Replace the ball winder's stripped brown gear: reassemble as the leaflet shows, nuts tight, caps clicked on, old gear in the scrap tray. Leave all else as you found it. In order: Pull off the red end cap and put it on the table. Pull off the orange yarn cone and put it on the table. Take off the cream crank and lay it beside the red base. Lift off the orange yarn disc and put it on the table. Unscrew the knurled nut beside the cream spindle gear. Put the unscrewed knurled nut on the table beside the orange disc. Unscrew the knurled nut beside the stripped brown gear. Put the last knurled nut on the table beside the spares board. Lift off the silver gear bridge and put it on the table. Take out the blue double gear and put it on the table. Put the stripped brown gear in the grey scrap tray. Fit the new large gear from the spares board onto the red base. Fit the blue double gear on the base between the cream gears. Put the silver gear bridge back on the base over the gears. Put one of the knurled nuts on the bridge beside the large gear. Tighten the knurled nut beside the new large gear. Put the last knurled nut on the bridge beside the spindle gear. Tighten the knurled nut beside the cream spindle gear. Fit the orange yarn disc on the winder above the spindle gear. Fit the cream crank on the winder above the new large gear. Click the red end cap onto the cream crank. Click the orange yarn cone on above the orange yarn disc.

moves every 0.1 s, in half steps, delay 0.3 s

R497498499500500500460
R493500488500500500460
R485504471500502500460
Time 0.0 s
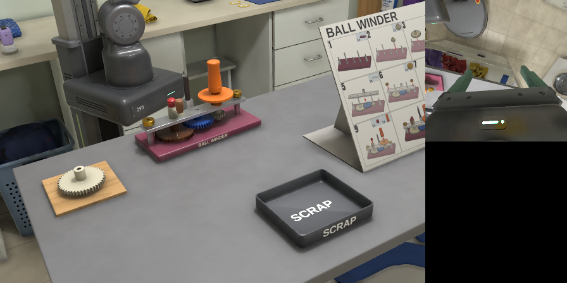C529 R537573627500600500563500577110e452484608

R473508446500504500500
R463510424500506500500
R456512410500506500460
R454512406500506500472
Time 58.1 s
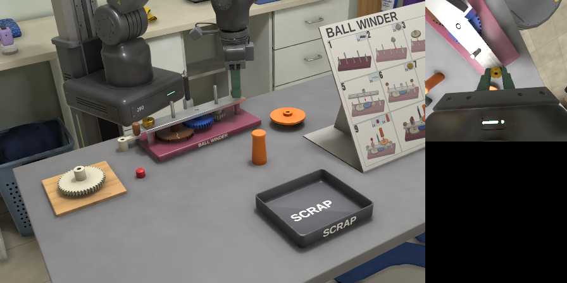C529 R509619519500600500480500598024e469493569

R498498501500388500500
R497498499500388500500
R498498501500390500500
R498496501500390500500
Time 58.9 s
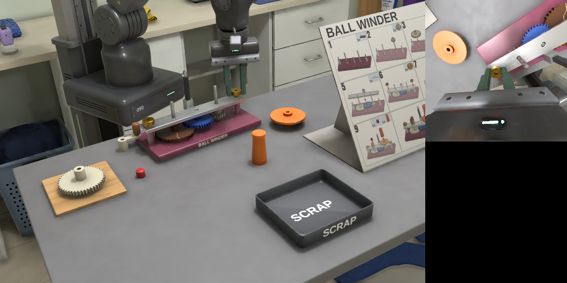C529 R509618519500600500405500468024e468493570

hold
R500482500500502500500
R501466502500506500500
R508466504499518498500
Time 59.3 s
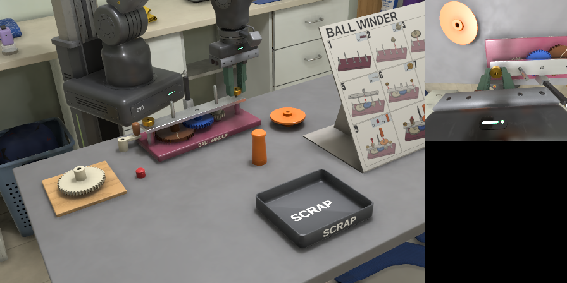C529 R509618519500600500418500442024e468493570

R515476507499534498500
R528494513500558500500
R538508516500576500500
R544516515500586500500
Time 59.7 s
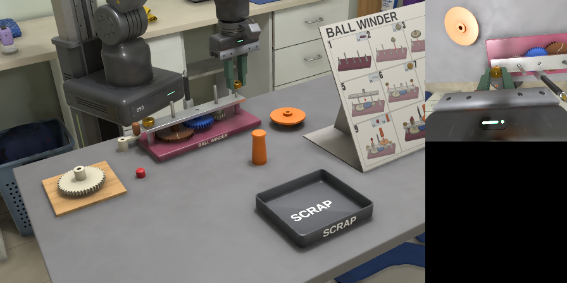C529 R510612520500600500413500451024e465491572

R545518517500592500500
R545518517500594500500
R545518517500594500500
R545518517500594500500
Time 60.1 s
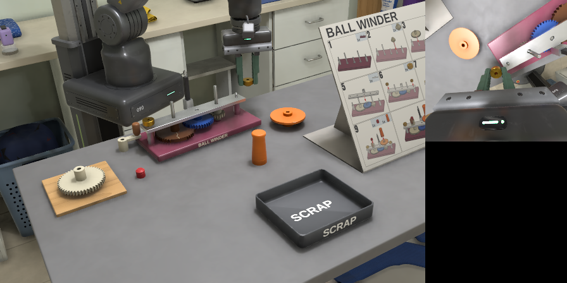C529 R520615523499600500401499517024e472494572

R544518515499594498500
R545518517499592498500
R545518517499592498500
R545518517500594500500
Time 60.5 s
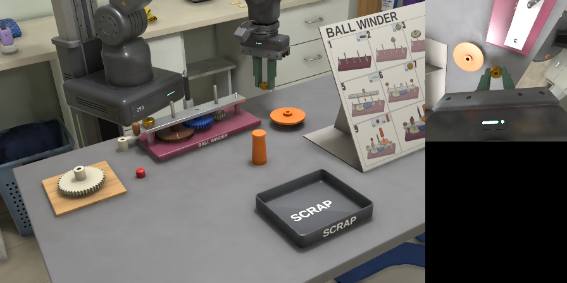C529 R529619526499600500430499572024e480498572

R542518516500594500500
R544516515499594498500
R545518517499594498500
R545518517499592498500
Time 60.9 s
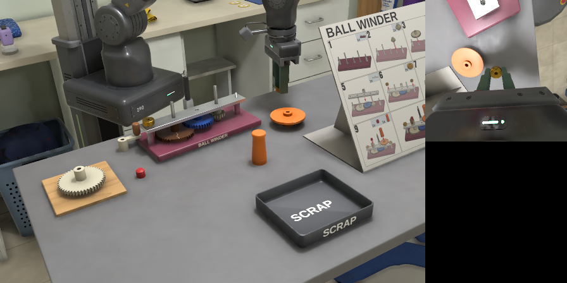C529 R541624530499600500503500600024e487502572

R542518516500588500500
R533522513502574499500
R523526511501554497500
R512526504499530498500
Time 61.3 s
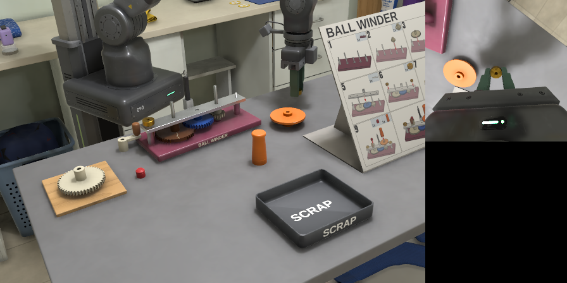C529 R550628533499600499560501580024e495508573

R503524501500512500500
R500518500500504500500
R498510501
hold
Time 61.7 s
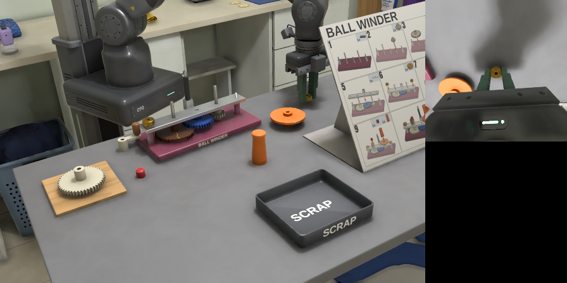C529 R555634534500600500584500555024e499512572

hold
hold
hold
R498500501500500500518
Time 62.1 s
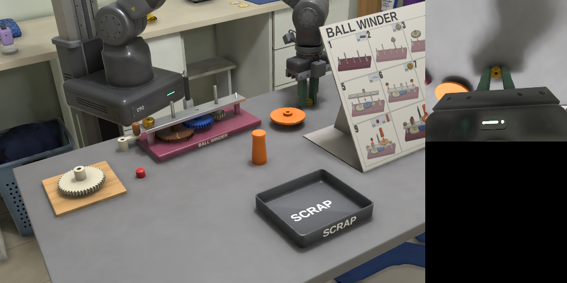C529 R555636535500600500584500554024e500512572

hold
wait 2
R497496499
R497480499
R495460498500504500500
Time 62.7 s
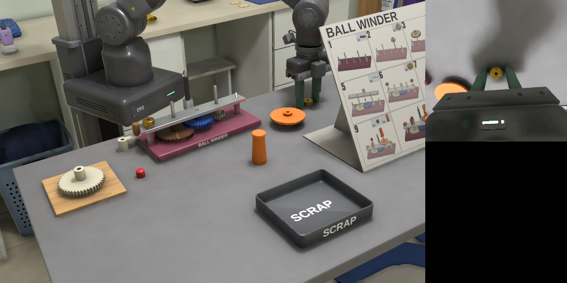C529 R555636535499600500584500554042e500512572

R480448492500516500500
R463446482500528500500
R439448469500548500500
R421452461500564500500
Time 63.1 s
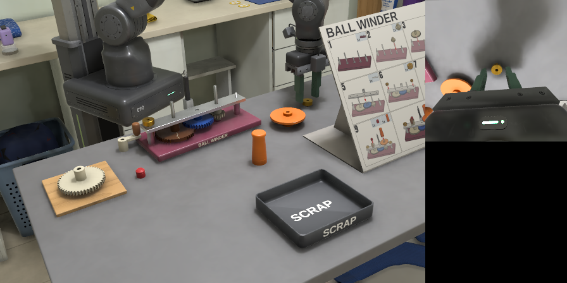C529 R553629534500600500587500549042e496509573

R412454458500570500500
R411454456500572500500
R411456456500572500500
R411456456498572501500
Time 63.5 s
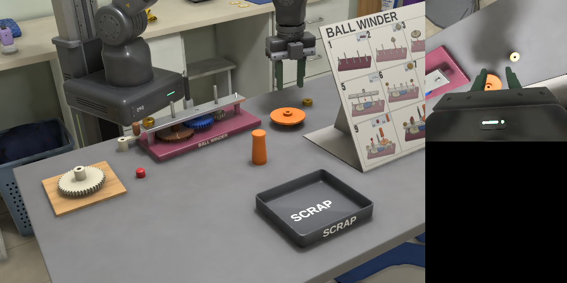C529 R538618526500600500600500507042e483500571

R411454456498572501500
R411454456500572500500
R412456458501572502500
R414456458501572502500
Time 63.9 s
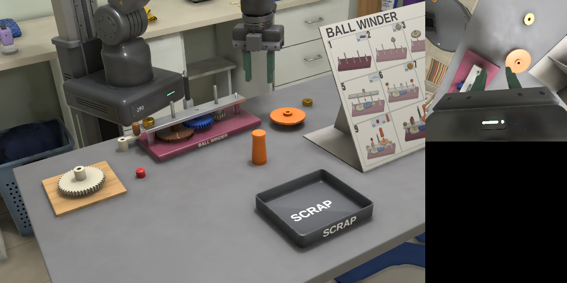C529 R518608516500600500588500453042e469493571

R412454458498572501500
R409458457498572501500
R408468455500574500500
R408482453501576502500
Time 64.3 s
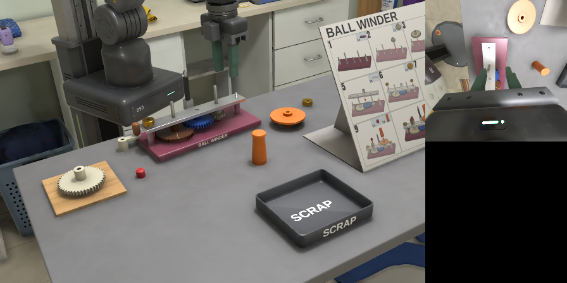C529 R499599507500600500550500413042e456488572

R410504455499574503500
R414522458498572501500
R416542459500568500500
R422556463501562502500
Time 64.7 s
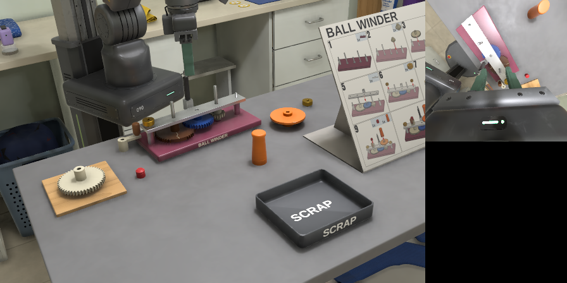C529 R478595497500600500495500400042e449487570

R439560469499550503500
R458556479498536501500
R478546491498518501500
R491534499498506501500
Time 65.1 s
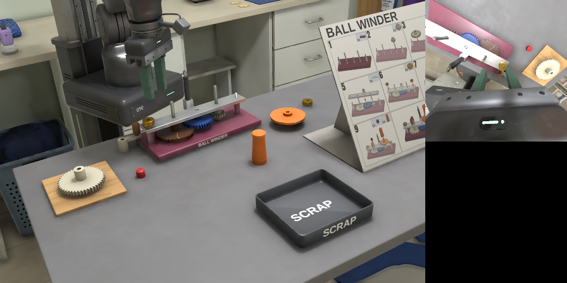C529 R462606489500600501450501413042e447490560

R499520503
R501510502
R501504502
hold
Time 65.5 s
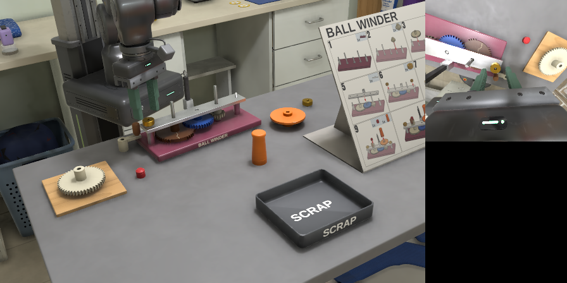C529 R459614487500600500442500418042e448492555

hold
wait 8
R501512504
R500522506
R500522504
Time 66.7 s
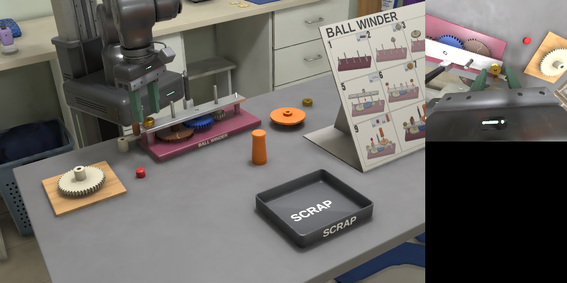C529 R459615487500600500443500418042e448493554

R500512504
R499504503
R501500502
hold
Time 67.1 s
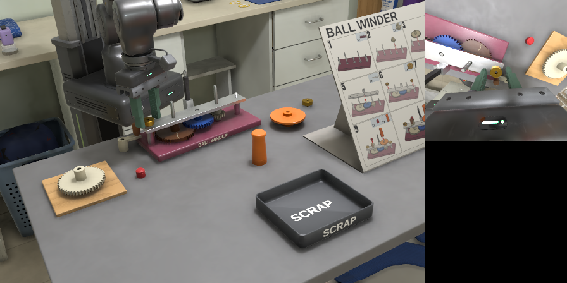C529 R459619488500600500443500418042e449494552

hold
R499498503500502500460
R499498503500502500460
R499500503500500500460
R501500502
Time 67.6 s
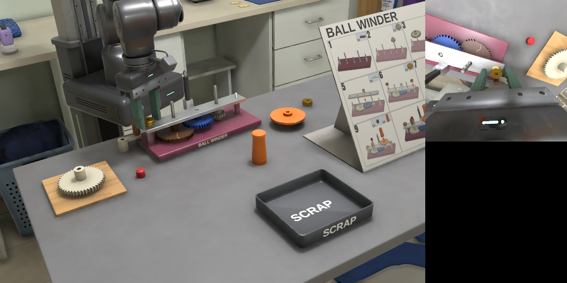C529 R459619488500600500442500418042e449494552

R501498502500500500475
hold
R501498502500492500500
R501498502500452500500
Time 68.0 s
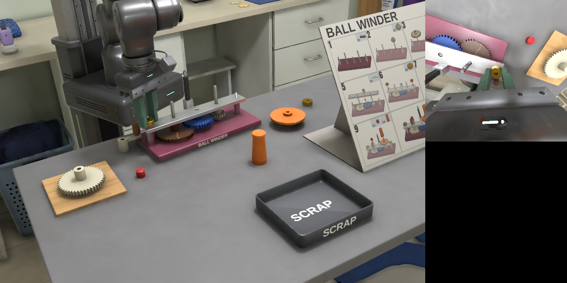C529 R459619488500600500442500418024e449494552

R501498502500410500500
R501498502500392500500
R501498502500390500500
R501498504500390500500
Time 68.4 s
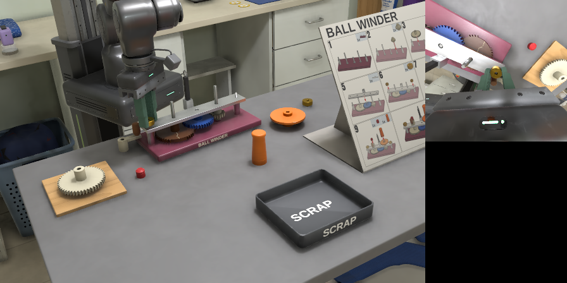C529 R459619488500600500474500403024e449494552

R501498504500390500500
R501498504500388500500
R501498504500388500500
R501498504500390500500
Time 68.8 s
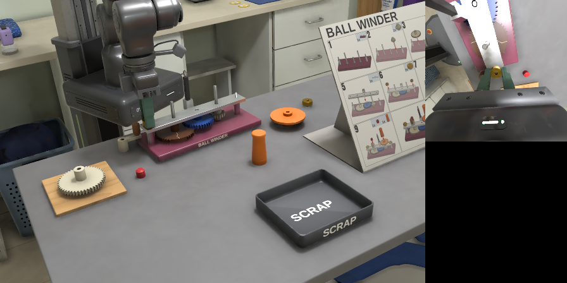C529 R459619488500600500555500417024e449494552

R501498504500390500500
R501498504500388500500
R500498504501388502500
R500498504501388502500
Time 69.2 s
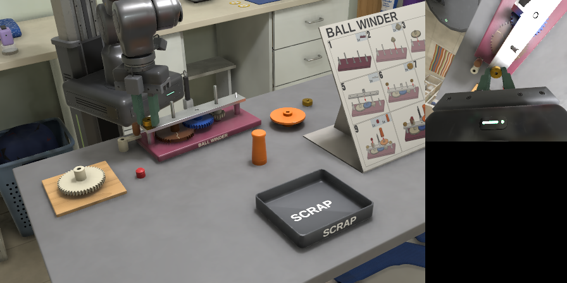C529 R459619488500600500600500497024e449494552

R500498504501390502500
R500498504501390502500
R500498504500388500500
R500498504500388500500
